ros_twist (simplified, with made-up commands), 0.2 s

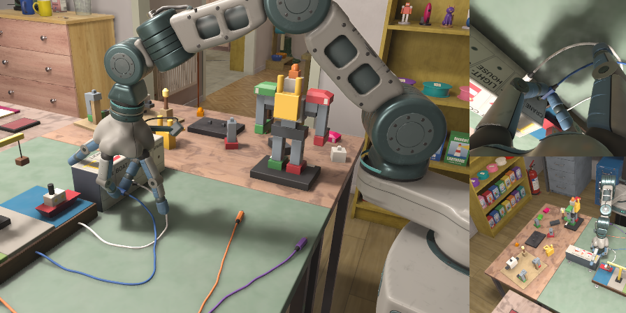R 671 195 55, 19 4 -98, -19 98 0, 5, tips 0 -12 156, 103 0 153, 0 12 157, -119 0 143. Base. Camera 74 662 460, 52 -75 -41, -81 -58 3

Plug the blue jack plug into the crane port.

twist: {linear: {x: 0.000, y: 0.000, z: 0.000}, angular: {x: 0.00, y: 0.00, z: 0.00}}
gripper: {position: 0.000}
thumb: {thumb_x: 0.000, thumb_y: 0.000, thumb_z: 0.000}
index: {index_x: -0.010, index_y: 0.000, index_z: 0.004}
middle: {middle_x: 0.000, middle_y: 0.000, middle_z: 0.000}
ring: {ring_x: 0.000, ring_y: 0.000, ring_z: 0.000}
cmd_vel: {linear: {x: 0.000, y: 0.000}, angular: {z: 0.00}}
